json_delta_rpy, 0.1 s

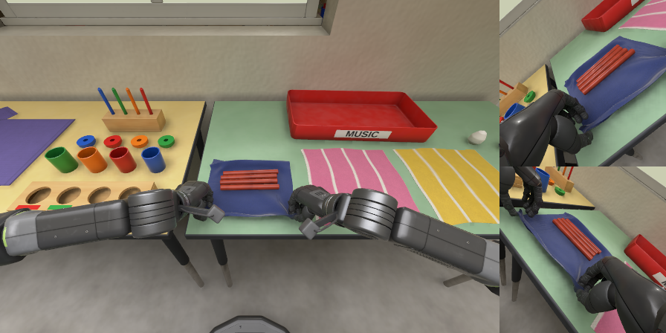R 411 -125 22, 3 12 -99, 93 37 8, 0, tips 15 45 122, 21 56 125, 4 55 124, -13 52 122, -27 54 109. L 429 120 22, 6 -7 -100, -99 13 -7, 23, tips 15 -28 124, 21 -65 125, 4 -66 125, -13 -66 122, -28 -68 109. Base. Head 0 40. Camera 141 0 512, 68 0 -74, 0 -100 0

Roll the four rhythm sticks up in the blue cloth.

{"left": {"position": {"x": 1.3, "y": -0.9, "z": 8.7}, "rotation": {"roll": 0.0, "pitch": 0.8, "yaw": 0.3}, "grip": 0.25}}
